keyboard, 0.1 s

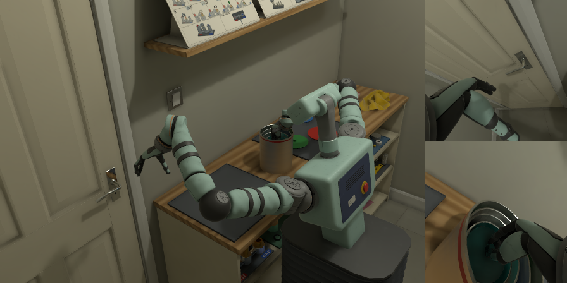R 238 1028 1742, 0 100 3, -35 -3 94, 8, tips 14 29 105, 20 50 106, 5 48 106. L -251 803 1199, 0 100 0, 100 0 -8, 81, tips 13 10 103, 18 -89 104, 3 -90 105. Base. Camera 1168, -3 50 86, 100 6 0

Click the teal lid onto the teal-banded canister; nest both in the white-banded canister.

R> r4 thumb 0 -4 1 index 0 2 1 middle 0 2 1
